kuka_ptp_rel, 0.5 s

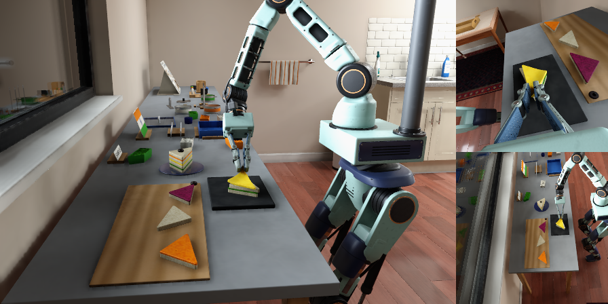R joints 37 40 16 123 -130 -51 -154, 402 59 914, 5 77 -63, 100 -6 0, 11. Torso joints 380. Base. Camera 617 1177 1270, -15 -95 -27, -99 15 0

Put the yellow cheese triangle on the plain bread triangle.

PTP_REL {A1 0.22, A2 1.86, A3 -0.33, A4 -0.57, A5 -0.01, A6 0.70, A7 -1.23}
GRIP(10.4)
